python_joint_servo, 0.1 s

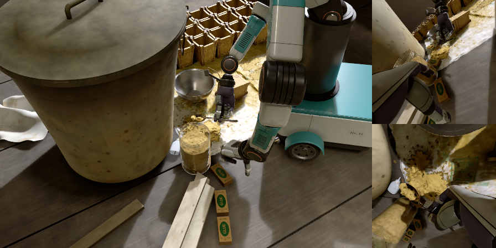R joints 31 11 -62 58 72 -25 93, 340 122 93, -1 99 -17, 3 -17 -99, 0, tips 16 41 121, 24 54 121, 6 55 122, -8 29 64, -17 31 56. L joints 20 64 -76 83 -113 -24 154, 240 346 118, 0 0 -100, -76 64 0, 93, tips 15 10 122, 24 -103 119, 7 -105 122, -9 -31 78, -18 -32 70. Torso joints 5. Camera 182 1193 1204, 18 -66 -72, -98 -22 -4
right.servo_j([0.545, 0.189, -1.083, 1.021, 1.254, -0.436, 1.617])
right.gripper.move(0.000)
right.move_thumb(0.016, 0.041, 0.121)
right.move_index(0.024, 0.054, 0.121)
right.move_middle(0.006, 0.055, 0.122)
right.move_ring(-0.008, 0.029, 0.064)
right.move_little(-0.017, 0.031, 0.056)
left.servo_j([0.343, 1.125, -1.332, 1.446, -1.972, -0.410, 2.693])
left.gripper.move(0.093)
left.move_thumb(0.015, 0.010, 0.122)
left.move_index(0.024, -0.103, 0.119)
left.move_middle(0.007, -0.105, 0.122)
left.move_ring(-0.009, -0.031, 0.078)
left.move_little(-0.018, -0.032, 0.070)
torso.move(0.005)

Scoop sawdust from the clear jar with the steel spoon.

right.servo_j([0.491, 0.277, -1.075, 1.214, 1.149, -0.421, 1.718])
right.move_thumb(0.016, 0.051, 0.117)
right.move_index(0.022, 0.047, 0.118)
right.move_middle(0.006, 0.050, 0.119)
right.move_ring(-0.008, 0.029, 0.063)
right.move_little(-0.017, 0.031, 0.057)
left.servo_j([0.344, 1.124, -1.332, 1.446, -1.972, -0.409, 2.693])
left.move_index(0.024, -0.104, 0.119)
left.move_middle(0.007, -0.105, 0.123)
left.move_ring(-0.009, -0.031, 0.077)
